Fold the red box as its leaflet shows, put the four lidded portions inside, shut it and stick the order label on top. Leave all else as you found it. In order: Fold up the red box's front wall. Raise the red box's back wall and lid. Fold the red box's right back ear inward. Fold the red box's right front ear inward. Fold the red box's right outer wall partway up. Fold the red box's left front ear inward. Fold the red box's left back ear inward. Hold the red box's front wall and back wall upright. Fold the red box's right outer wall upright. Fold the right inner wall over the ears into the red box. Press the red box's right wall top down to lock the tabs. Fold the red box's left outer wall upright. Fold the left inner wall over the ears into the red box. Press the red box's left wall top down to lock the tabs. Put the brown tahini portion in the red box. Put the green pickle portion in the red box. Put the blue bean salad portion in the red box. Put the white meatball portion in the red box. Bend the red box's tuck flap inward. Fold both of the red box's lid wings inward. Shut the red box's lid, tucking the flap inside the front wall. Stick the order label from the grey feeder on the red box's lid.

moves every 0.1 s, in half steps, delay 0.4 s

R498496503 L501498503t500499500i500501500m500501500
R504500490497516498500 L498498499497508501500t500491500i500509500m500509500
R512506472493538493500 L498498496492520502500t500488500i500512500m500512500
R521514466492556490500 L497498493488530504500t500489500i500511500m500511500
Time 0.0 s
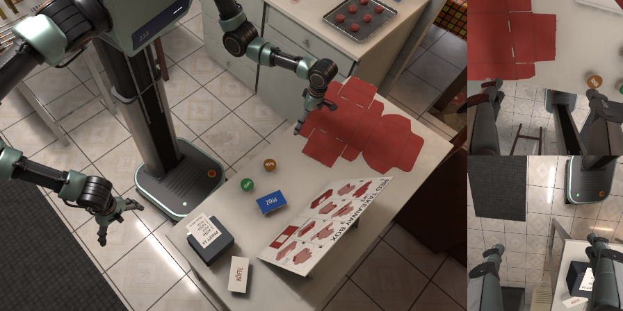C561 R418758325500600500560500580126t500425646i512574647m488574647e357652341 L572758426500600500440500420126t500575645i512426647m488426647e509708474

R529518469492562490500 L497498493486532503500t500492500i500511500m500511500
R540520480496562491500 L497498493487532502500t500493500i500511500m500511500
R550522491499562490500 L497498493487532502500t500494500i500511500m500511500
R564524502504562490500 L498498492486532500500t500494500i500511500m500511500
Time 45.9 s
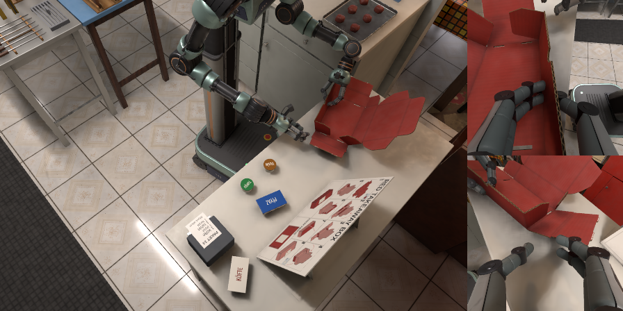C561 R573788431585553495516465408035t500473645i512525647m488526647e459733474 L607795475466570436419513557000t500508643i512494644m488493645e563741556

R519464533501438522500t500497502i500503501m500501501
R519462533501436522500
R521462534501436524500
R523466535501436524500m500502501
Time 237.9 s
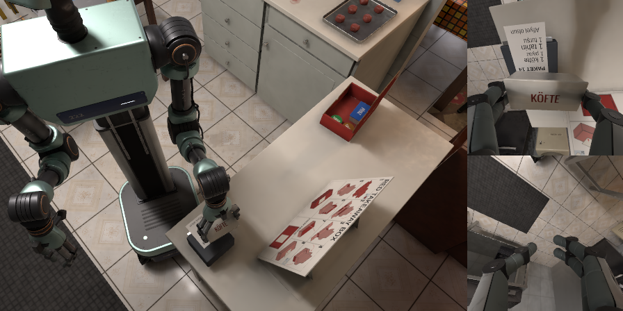C561 R381754297499595468599496484025t500478646i512521647m488521647e364741379 L494764325506598481583506556101t500561646i512443647m488442647e462740402

B511533546
B513541556
B515549567
B516553573
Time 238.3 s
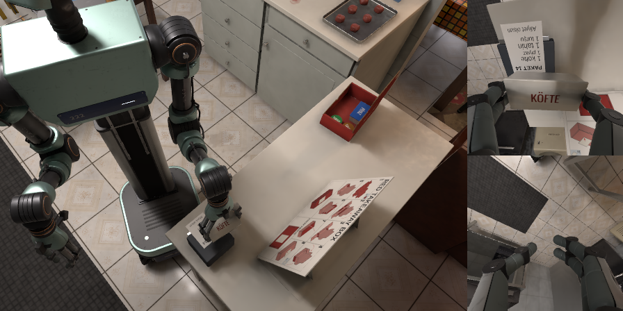C561 R384754296500595468599496487025t500478646i512521647m488521647e367741378 L497764327507598482581505558101t500561646i512443647m488442647e464740403

B516555577
B516557579
B516556578
B516554576
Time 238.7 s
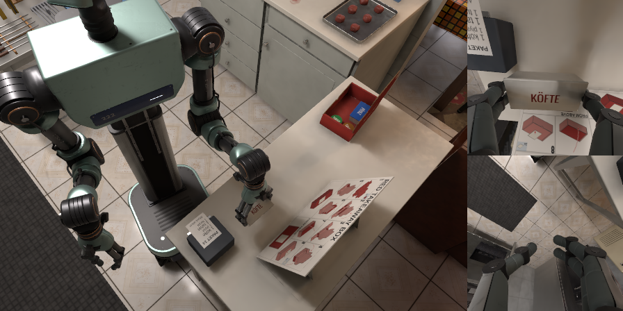C561 R421754295504595469600496502025t500478646i512521647m488521647e390741374 L527764343509598483571506570101t500561646i512443647m488442647e482740414

B515548568
B513543561
B511536550
B508526537
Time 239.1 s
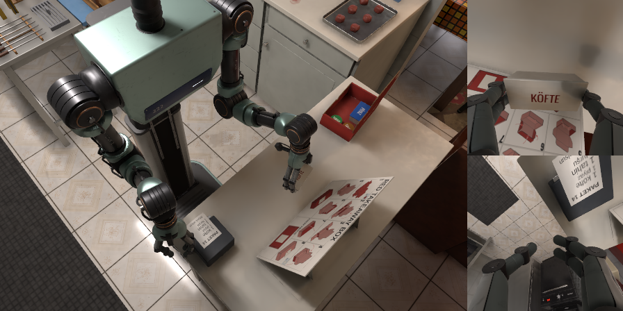C561 R470754305511595471597496525025t500478646i512521647m488521647e422741374 L563764375513598485553506584101t500561646i512443647m488442647e504740434

B506517525
B503507510
hold
hold
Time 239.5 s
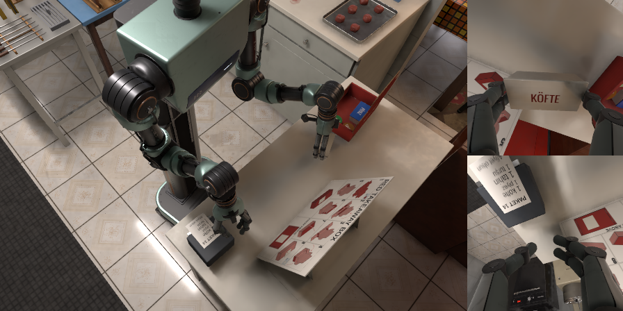C561 R508753320516595473591497541025t500478646i512521647m488521647e447741380 L587764406514598487538506592101t500561646i512443647m488442647e517740452

hold
hold
hold
hold
